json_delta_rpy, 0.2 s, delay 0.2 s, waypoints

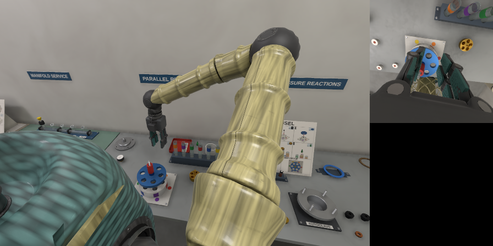R 622 121 249, -1 0 -100, -3 -100 0, 37. Base. Camera 24 -238 789, 79 29 -54, 32 -95 -4

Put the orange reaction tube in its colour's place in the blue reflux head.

{"arm": {"position": {"x": 90.9, "y": -19.6, "z": -34.9}, "rotation": {"roll": -0.2, "pitch": -0.3, "yaw": 6.7}}, "base": {"forward": 0.7, "left": 0.0, "turn_left": 0.0}}
